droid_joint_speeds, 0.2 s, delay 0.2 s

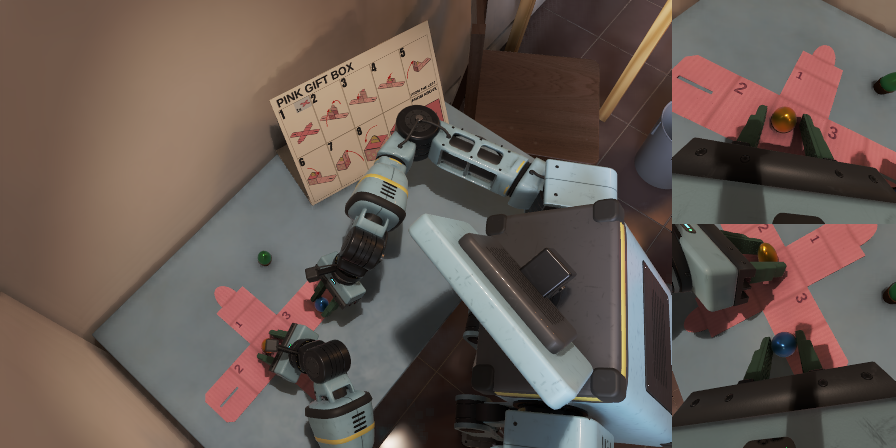R joints 127 25 -86 108 -108 70 40, 549 9 56, 37 36 -85, 71 -70 1, 33. L joints 95 31 -56 108 -146 80 46, 648 114 26, 70 -18 -69, -25 -97 1, 47. Torso joints 251. Base. Camera 401 377 1321, 11 -41 -91, -98 -19 -4

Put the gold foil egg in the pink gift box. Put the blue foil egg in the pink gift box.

[0.00, 0.00, 0.00, 0.00, 0.00, 0.00, 0.00, 0.73, 0.17, 0.08, 0.19, 0.22, 0.31, 0.27, -0.03, 0.46, 0.000, 0.000, 0.000, 0.00]
